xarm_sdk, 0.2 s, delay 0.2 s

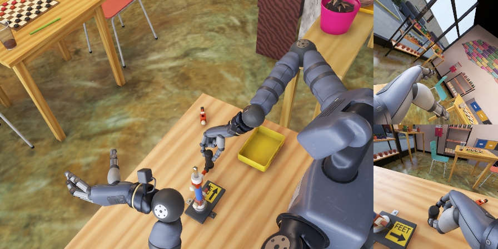R 448 -50 80, 2 50 -87, 100 -4 0, 12, tips 15 28 124, 16 65 125, 6 45 62, -10 42 56, -22 42 51. L 556 298 401, 90 -44 -4, -44 -90 2, 96, tips 15 12 123, 21 -106 124, 4 -106 125, -13 -107 122, -28 -104 102. Camera 53 530 1082, 41 -50 -76, -84 -54 -10
right.set_servo_cartesian([447.8, -50.1, 79.7, 179.9, -29.9, 87.7])
right.set_gripper_position(104)
right.move_thumb(14.9, 28.0, 124.2)
right.move_index(16.2, 64.7, 125.1)
right.move_middle(6.2, 44.9, 62.2)
right.move_ring(-10.0, 42.3, 56.2)
right.move_little(-21.8, 41.7, 51.1)
left.set_servo_cartesian([556.2, 298.0, 401.4, 157.4, -87.3, -3.8])
left.set_gripper_position(850)
left.move_thumb(15.0, 11.9, 123.1)
left.move_index(21.1, -105.6, 124.2)
left.move_middle(3.9, -106.2, 125.3)
left.move_ring(-12.6, -106.9, 121.5)
left.move_little(-28.1, -104.4, 102.2)

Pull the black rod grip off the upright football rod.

right.set_servo_cartesian([448.1, -51.0, 59.4, 180.4, -30.3, 87.0])
right.set_gripper_position(0)
right.move_thumb(20.3, 63.0, 109.3)
right.move_index(21.3, 30.7, 109.1)
right.move_middle(6.3, 44.9, 62.1)
right.move_ring(-10.0, 42.9, 55.5)
right.move_little(-21.3, 41.3, 51.2)
left.set_servo_cartesian([556.1, 298.1, 401.5, 157.1, -87.3, -3.4])
